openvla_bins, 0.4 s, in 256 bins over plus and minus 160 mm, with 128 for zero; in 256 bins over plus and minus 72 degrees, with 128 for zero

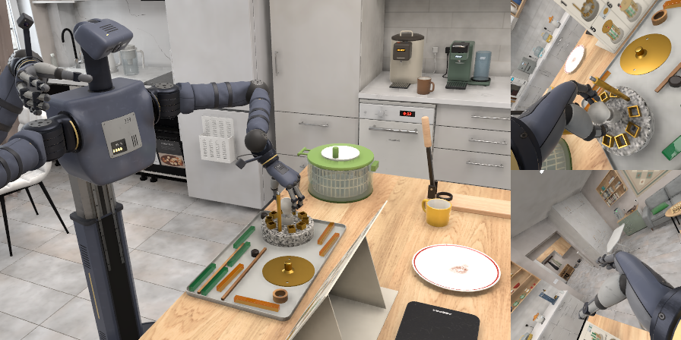R -356 -161 976, 93 22 -31, -37 35 -86, 96, tips 15 -12 123, 21 106 124, 4 106 125, -13 107 122, -28 104 102. L 100 107 1642, 15 86 48, -75 -22 62, 51, tips 16 -14 124, 24 -80 126, 6 -80 126, -10 -40 60, -22 -40 54. Camera 866, -6 -92 -40

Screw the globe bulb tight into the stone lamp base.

128 128 128 128 128 128 255 128 128 128 128 128 128 128 128 128 128 128 128 128 128 128 128 128 128 125 71 103 136 128 128 128 128 128 128 128 128 128 128 128 130 128 129 131
